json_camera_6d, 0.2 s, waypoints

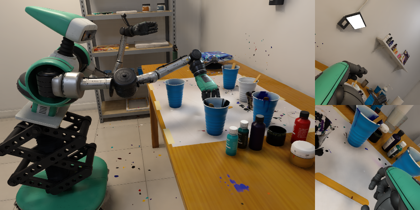R 238 -4 1007, 10 90 42, 41 34 -85, 19, tips 17 23 106, 17 71 107, 6 43 74, -10 40 66, -21 40 60. L -68 -443 1291, 22 40 -89, -93 35 -7, 96, tips 15 12 123, 21 -106 124, 4 -106 125, -13 -107 122, -28 -104 102. Camera 457, -5 -91 -41
{"right": {"position": [0.238, -0.004, 1.007], "rotation": [0.908, -0.255, 0.333, 0.407, 0.344, -0.846], "gripper": 0.019, "thumb": [0.017, 0.023, 0.106], "index": [0.017, 0.071, 0.107], "middle": [0.006, 0.043, 0.074], "ring": [-0.010, 0.040, 0.066], "little": [-0.021, 0.040, 0.060]}, "left": {"position": [-0.068, -0.443, 1.291], "rotation": [-0.283, -0.846, -0.452, -0.934, 0.350, -0.072], "gripper": 0.096, "thumb": [0.015, 0.012, 0.123], "index": [0.021, -0.106, 0.124], "middle": [0.004, -0.106, 0.125], "ring": [-0.013, -0.107, 0.122], "little": [-0.028, -0.104, 0.102]}}

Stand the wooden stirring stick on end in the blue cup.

{"right": {"position": [0.232, 0.034, 1.008], "rotation": [0.909, -0.254, 0.331, 0.404, 0.346, -0.847], "gripper": 0.019, "thumb": [0.017, 0.023, 0.106], "index": [0.016, 0.071, 0.107], "middle": [0.006, 0.043, 0.074], "ring": [-0.010, 0.040, 0.066], "little": [-0.021, 0.039, 0.060]}, "left": {"position": [-0.068, -0.443, 1.291], "rotation": [-0.283, -0.846, -0.452, -0.934, 0.351, -0.072], "gripper": 0.096, "thumb": [0.015, 0.012, 0.123], "index": [0.021, -0.106, 0.124], "middle": [0.004, -0.106, 0.125], "ring": [-0.013, -0.107, 0.122], "little": [-0.028, -0.104, 0.102]}}
